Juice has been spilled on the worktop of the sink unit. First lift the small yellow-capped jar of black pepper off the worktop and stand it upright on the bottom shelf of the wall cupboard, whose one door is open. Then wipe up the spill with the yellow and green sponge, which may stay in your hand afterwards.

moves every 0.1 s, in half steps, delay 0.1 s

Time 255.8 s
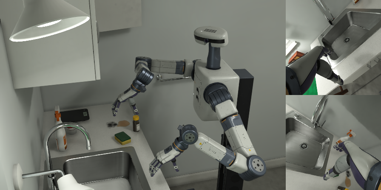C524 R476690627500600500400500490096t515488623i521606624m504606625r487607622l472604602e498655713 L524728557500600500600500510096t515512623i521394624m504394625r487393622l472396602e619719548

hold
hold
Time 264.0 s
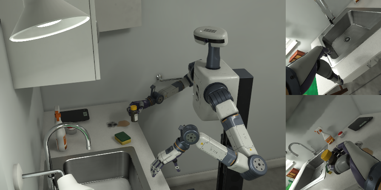C524 R482728707475518405403500526037t515519624i521571626m504572625r487571621l472569609e584710793 L525728557500600500599500511096t515512623i521394624m504394625r487393622l472396602e621719549

R455412524500520500500
R452406525500520500500
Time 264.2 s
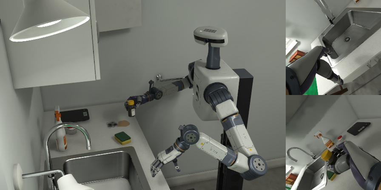C524 R477719709469518407405500532037t515519624i521571626m504572625r487571621l472569609e585712791 L525728557500600500599500511096t515512623i521394624m504394625r487393622l472396602e621719549

R451406527499520502500
R450410525500520503500
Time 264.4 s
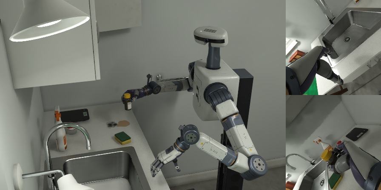C524 R472709712462518409408500539037t515519624i521571626m504572625r487571621l472569609e584718787 L525728557500600500599500511096t515512623i521394624m504394625r487393622l472396602e621719549

R451408524502520501500
R454406523500518500500
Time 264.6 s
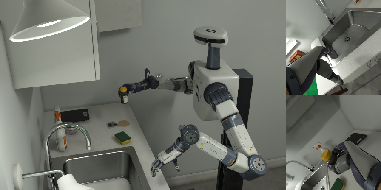C524 R466699715455518412411499545037t515519624i521571626m504572625r487571621l472569609e579721784 L525728557500600500599500511096t515512623i521394624m504394625r487393622l472396602e621719549

R455404522499518502500
R456404520499518502500
